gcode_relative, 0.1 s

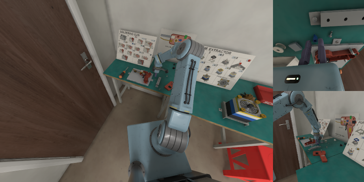R 631 -114 29, 0 0 -100, -93 37 0, 20. Head -9 55. Camera 12 174 688, 57 -8 -82, -15 -99 0

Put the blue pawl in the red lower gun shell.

G91 G1 X0.8 Y-0.4 Z-1.6
